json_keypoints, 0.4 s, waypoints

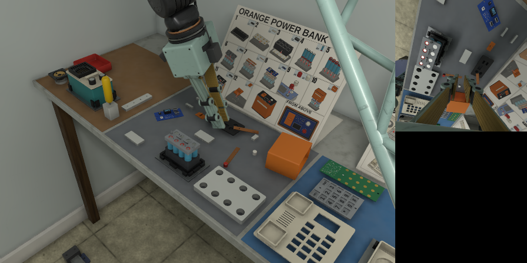R 705 -450 102, -28 -21 -94, 33 -94 11, 20. Camera 261 115 643, 52 -57 -64, -73 -69 1
{"arm": {"points": [738.8, -424.9, 214.5, 698.7, -431.1, 99.8, 711.9, -468.2, 104.0]}}

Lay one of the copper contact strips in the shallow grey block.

{"arm": {"points": [743.9, -490.3, 145.7, 673.4, -534.7, 57.0, 697.1, -565.9, 62.6]}}
